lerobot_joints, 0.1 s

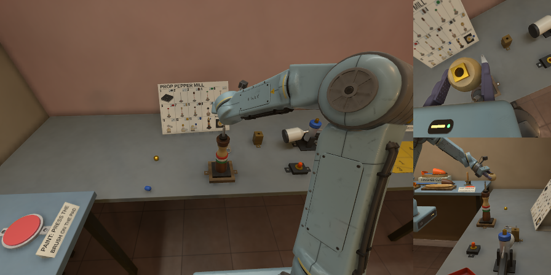R joints 25 26 47 112 91 -49 122, 642 41 330, 79 -25 -57, -29 -96 1, 54. Torso joints 570. Camera 23 181 737, 75 -4 -66, -5 -100 0
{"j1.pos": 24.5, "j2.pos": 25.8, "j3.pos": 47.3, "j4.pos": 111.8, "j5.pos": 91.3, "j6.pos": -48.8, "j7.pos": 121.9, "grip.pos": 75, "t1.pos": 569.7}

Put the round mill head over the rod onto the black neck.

{"j1.pos": 23.2, "j2.pos": 24.2, "j3.pos": 47.1, "j4.pos": 112.9, "j5.pos": 93.7, "j6.pos": -50.2, "j7.pos": 123.1, "grip.pos": 62, "t1.pos": 569.7}
